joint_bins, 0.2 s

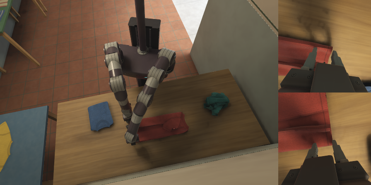R joints -25 68 14 92 14 -1 -12, 426 -18 841, 11 5 -99, 40 -92 0, 46. L joints -16 89 8 36 0 47 39, 577 44 845, 0 -1 -100, 41 -91 0, 46. Torso joints 856. Base. Camera 714 211 2073, -41 -16 -90, -22 97 -7

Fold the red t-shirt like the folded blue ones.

128 136 124 124 128 128 128 126 128 138 124 120 128 130 128 125 128 128 128 128
